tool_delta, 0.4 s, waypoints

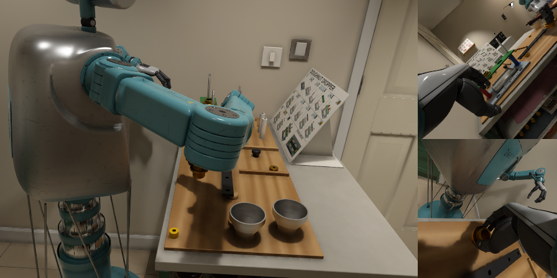R -2 446 824, 0 100 0, -72 0 70, 35, tips 15 21 124, 21 70 126, 4 72 125. L -182 389 1315, 41 91 -11, -88 43 22, 54, tips 15 -12 125, 21 -81 126, 4 -82 125. Base. Camera 532, 3 41 91, 100 -7 0

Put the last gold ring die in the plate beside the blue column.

R463625430500500500485t502520495i499487496m500494498 L499500500500500500501t500500500i500500500m500500500 B500500500
